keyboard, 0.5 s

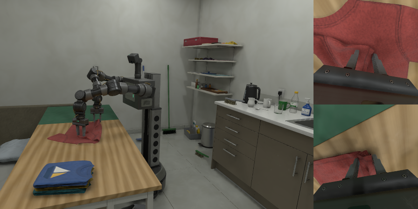R -515 566 1817, 0 100 0, 98 0 18, 40. L -540 565 1471, 0 100 0, -94 0 34, 40. Base. Camera 592, 1 21 98, 100 -4 0

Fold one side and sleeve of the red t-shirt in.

R> r34 L> d5 r68 s2 q2
